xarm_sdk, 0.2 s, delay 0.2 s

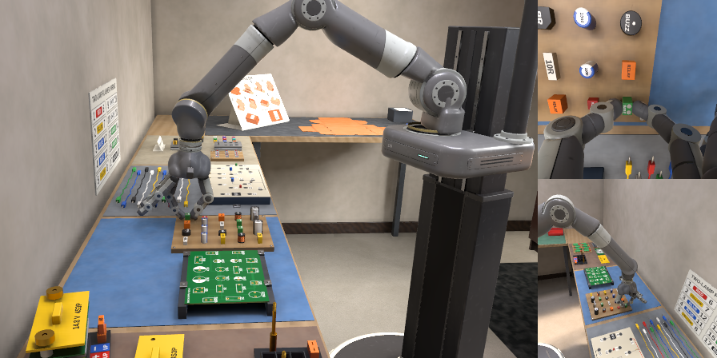R 649 -268 26, 5 -2 -100, 94 -34 5, 10, tips 0 -18 176, 30 120 162, 0 15 178, -30 120 162. Base. Camera 1043 994 518, -43 -85 -29, -90 44 3
arm.set_servo_cartesian([648.9, -267.8, 26.0, 177.1, 0.2, 70.0])
arm.set_gripper_position(54)
arm.move_thumb(0.0, -17.6, 176.1)
arm.move_index(30.3, 119.6, 161.5)
arm.move_middle(0.0, 15.4, 178.2)
arm.move_ring(-30.3, 119.5, 161.5)
base.move(0.0, 0.0, 0.0)

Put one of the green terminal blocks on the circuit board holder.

arm.set_servo_cartesian([648.1, -267.5, 38.0, 177.1, 0.2, 70.0])
arm.set_gripper_position(0)
arm.move_thumb(0.0, -12.6, 174.1)
arm.move_index(30.3, 115.3, 165.1)
arm.move_middle(0.0, 8.4, 175.2)
arm.move_ring(-30.3, 115.3, 165.2)
